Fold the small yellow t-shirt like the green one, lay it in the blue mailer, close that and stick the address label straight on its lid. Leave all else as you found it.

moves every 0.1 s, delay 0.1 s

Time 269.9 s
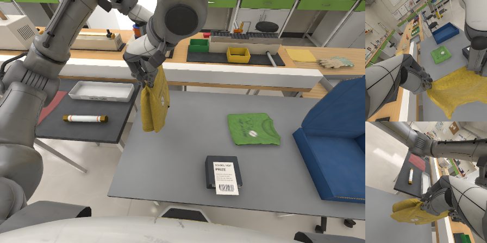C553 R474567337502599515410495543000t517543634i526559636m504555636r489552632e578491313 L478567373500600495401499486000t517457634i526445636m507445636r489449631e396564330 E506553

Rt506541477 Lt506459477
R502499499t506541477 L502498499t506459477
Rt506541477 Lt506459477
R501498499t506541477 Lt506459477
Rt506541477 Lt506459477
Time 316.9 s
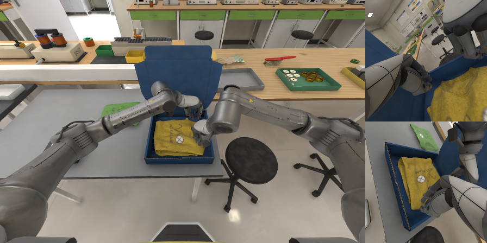C549 R522631336517598491440517578009t517538634i525563635m507563635r489563631e613587309 L515632376520597511406522476005t517460634i525439635m506439635r489438631e411600316 E500549

R519479508503506511500t499491500i500509500m500509500r500509500 L494473489497488502500t498511500i500489500m500489500r500490500
R521480510503506511500 L492475489497488502500r500492500
R522481511503506510500 L491475490497488502500i500496500
R521482512503506510500 L492474491497488502500
R520483512503506511500 L492474493497489502500t500499500i500501500m500501500r500501500
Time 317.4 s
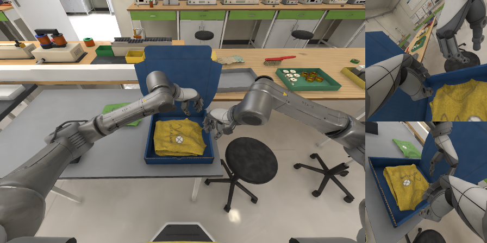C549 R532620342496600496447502585029t515528634i525573635m507574635r489574631e628582298 L511618371514599510413517453029t515472634i525427635m506426635r489426631e408599316 E500549

R519484512502506510500t499497500i500503500m500503500r500503500 L492474495498489501500t500502500i500498500m500498500r500498500
R516485512500506509500t499495500i500505500m500505500r500505500 L493473497500488500500t499506500i500494500m500494500r500494500
R513486512498506507500 L492472498501488500500t499507500i500492500m500493500r500493500
R512487512498506507500e505499492 L492472499502488499500
R513487513497506506500e505499493 L492472499502488498500
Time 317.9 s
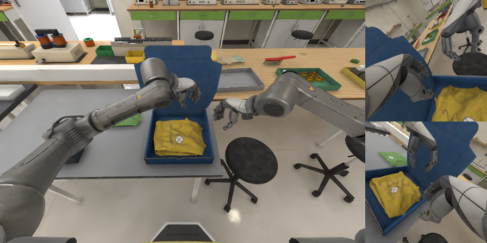C549 R540612349479598497457493590038t514524634i525578635m507578635r489579631e637578288 L507603370512599511426516435041t514478634i525421635m506421635r489420632e408596318 E500549

R512487513497505506500e503500495 L492472498502488499500
R512488514497505506500e503499496 L492471498503488499500
R512489515497505506500 L492471498503488499500
R511488515497505506500 L492472498502488499500
R510489515498506506500 L493472498502488498500
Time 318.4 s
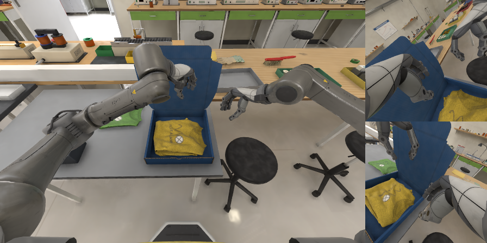C549 R547605357467594494467495594039t514523634i525578635m507579635r489579631e639576284 L503588370512598519444522420043t514479634i525419635m506420635r489419632e409592321 E500549

R509489516498506506500 L493471498502488498500
R508488517497505507500 L493471498502488499500
R507487517497505507500 L493471499503488499500
R507488518497505506500 L494472499503488499500
R507487519498506506500 L493470501502488500500
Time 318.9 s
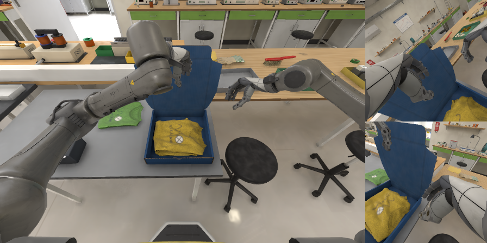C549 R551599367455589493477497597039t514523634i525578635m507579635r489579631e639576285 L499573370510596525464527411043t514479634i525419635m506420635r489419632e414585326 E500549

R506485520498507507500 L494467505502488500500e504466513
R505484522498507508500 L494467510503488500500e496452513
R505485524498506508500 L494467515503488500500e492449510
R504487525498506507500 L494473519503488499500e496454507
R503488525499507507500 L496480521503488499500e502469505
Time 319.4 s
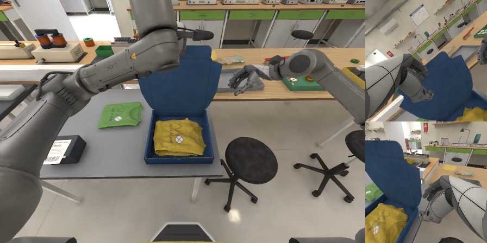C549 R555592380442581494489499599039t514523634i525578635m507579635r489579631e636577289 L496556376504595532486532406043t514479634i525419635m506420635r489419632e415565332 E500549

R501491524499506506500 L497488523502491500500e507483504
R499492522500505505500 L499494525501494500500e509493503
R497495518500504504500 L499498523501496500500e507497502
R497496513500504503500 L499499518501497500500e504498501
R498497507 L499499510
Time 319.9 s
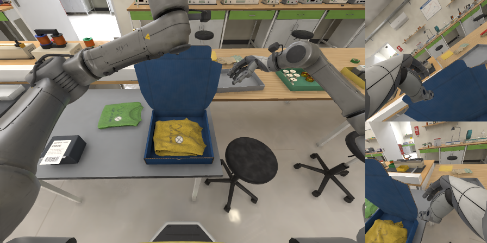C549 R555587392434575498498501600039t514523634i525578635m507579635r489579631e631578296 L496552389500594534499534406043t514479634i525419635m506420635r489419632e417554334 E500549

R499498502501501500500
hold
hold
hold
hold
hold
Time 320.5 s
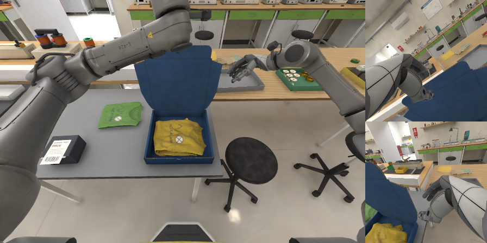C549 R555587394433574500500500600039t514523634i525578635m507579635r489579631e630578297 L496552391499594534500534406043t514479634i525419635m506420635r489419632e418554334 E500549

R498498498
hold
hold
R499499498
R498501494500499498500t499497500i500503500m500503500r500503500
R497504488500499496500t499493500i500507500m500507500r500507500
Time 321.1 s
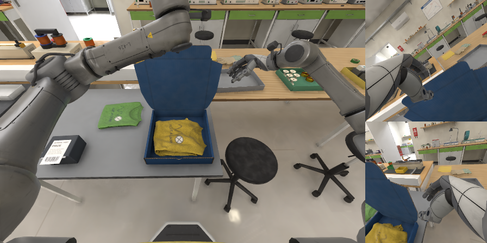C549 R555587393433575500500500600039t514523634i525578635m507579635r489579631e630578297 L496552391499594534500534406043t514479634i525419635m506420635r489419632e418554334 E500549

R496506482501498494500t498490500i500510500m500510500r500510500
R495508478501497492500t498489500i500511500m500511500r500511500
R493509476500497491500t498489499i500511500m500511500r500511500
R491511476500496490500t498489499i500511500m500511500r500511500
R489513478500496490500t498489499i500511500m500511500r500511500
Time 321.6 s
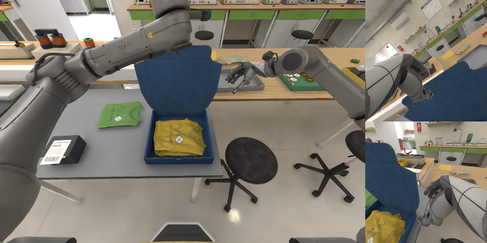C549 R553592383444583498495500600069t512509634i525593635m507594635r489594631e634576293 L496552391499594534500534406043t514479634i525419635m506420635r489419632e418554334 E500549

R488513481500496490500t498489500i500511500m500511500r500511500
R486513484499497490500t498489500i500508500m500511500r500511500
R484514487498498491500t498490500i500510500m500510500r500509500
R481515487497499492500r500507500
R478515488497499491500
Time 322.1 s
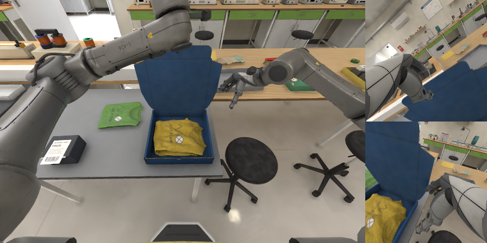C549 R546601374460591494490503600103t509492633i525610635m507611635r489611632e633573295 L496552391499594534500534406043t514479634i525419635m506420635r489419632e418554334 E500549

R476516489498499491500t500499500
R475516490498499491500
R474517491498499491500
R473517492497499491500e475509522 L499499499
R473517494497499492500
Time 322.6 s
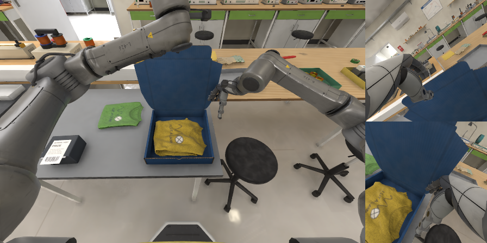C549 R534611369476596489490509599104t509490633i525612635m507612635r489613632e625574304 L496552391499594534500534406043t514479634i525419635m506420635r489419632e418554334 E500549

R474518495498499492500
R475517497498499492500
R475517499498500493500
R475517501497502494500
R474517502497502495500
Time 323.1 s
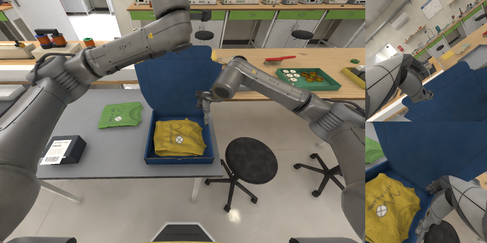C549 R521622367489598483491516598104t509490633i525612635m507612635r489613632e610578315 L496552391499594534500534406043t514479634i525419635m506420635r489419632e419554334 E500549

R474518503497502495500
R475518505498502495500
R478518505498503495500
R481519505498503496500
R486521506498502497500e478512504
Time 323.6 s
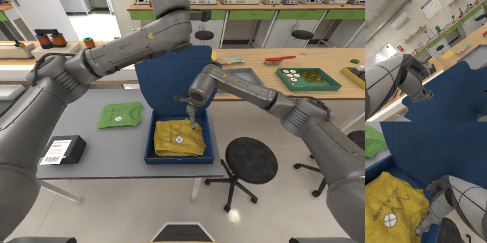C549 R508632370498597478498522597104t509490633i525612635m507612635r489613632e593581324 L496552391499594534500534406043t514479634i525419635m506420635r489419632e419554334 E500549

R491523506499501498500
R495523504
R498521502
R499517500
R500512499
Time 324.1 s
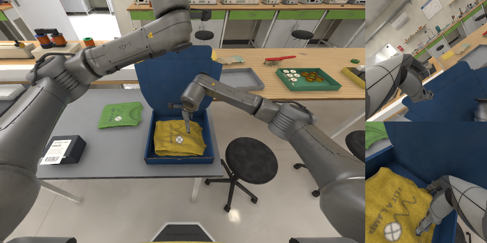C549 R505645372500597476499524597104t509490633i525612635m507612635r489613632e585586324 L496552391499594534500534406043t514479634i525419635m506420635r489419632e419554334 E500549

R500506499
hold
R501499497
R501499495
R500500494
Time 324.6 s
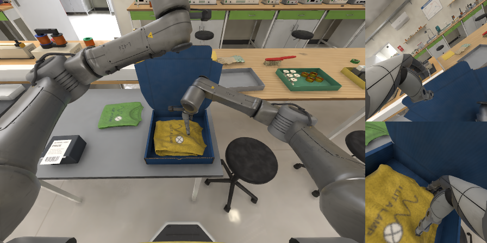C549 R505647372500597476500524597104t509490633i525612635m507612635r489613632e585588324 L496552391500594534500534406043t514479634i525419635m506420635r489419632e419554334 E500549

R500499493
R500499493
R500499494
R500499494
R500499494
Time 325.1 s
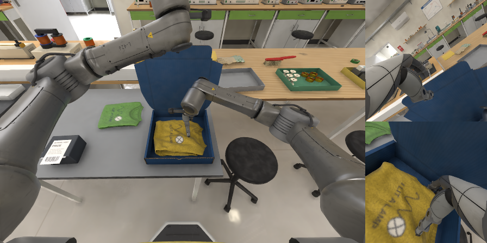C549 R505647369500597476500524597104t509490633i525612635m507613635r489613632e587588323 L496552391500594534500534406043t514479634i525419635m506420635r489419632e419554334 E500549

hold
hold
R500496500m499500500
R500492501
R500487502e497497502
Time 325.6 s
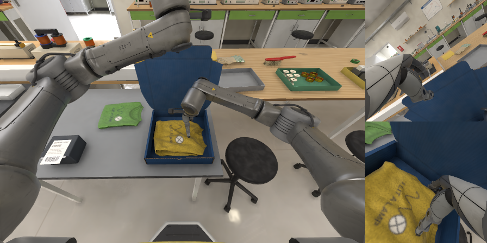C549 R505646369500597476500524597104t509490633i525612635m506613635r489613632e587588323 L496552391499594534500534406043t514479634i525419635m506420635r489419632e419554334 E500549

R500483502e497495503
R501480502e498492504
R502478502t500502501i500496501m501498500r500498500
R503478501t501505501i500492501m501495500r500495500
R505478500
